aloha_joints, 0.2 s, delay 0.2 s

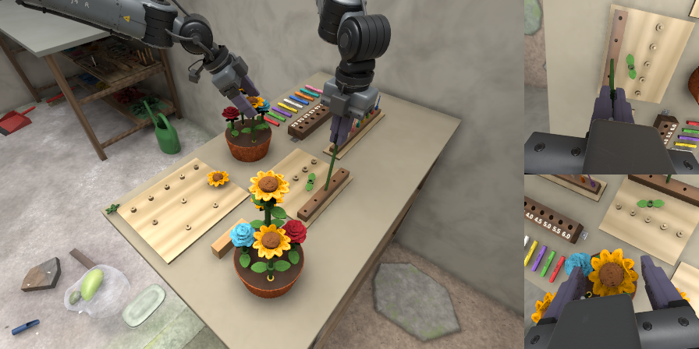R joints 2 33 -92 104 11 -38 17, 86 31 200, 14 53 -84, 92 -38 -8, 74. L joints -21 0 -13 102 14 -80 -61, 294 168 203, 2 -4 -100, -87 -50 1, 6. Torso joints 782. Base. Camera 723 -150 601, -67 22 -71, 32 95 -2
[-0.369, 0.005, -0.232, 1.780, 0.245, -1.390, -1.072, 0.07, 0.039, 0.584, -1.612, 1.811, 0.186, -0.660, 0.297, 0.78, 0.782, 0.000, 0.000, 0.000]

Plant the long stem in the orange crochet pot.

[-0.383, 0.056, -0.284, 1.894, 0.275, -1.482, -1.038, 0.00, 0.055, 0.659, -1.620, 1.968, 0.190, -0.757, 0.311, 0.74, 0.782, 0.000, 0.000, 0.000]
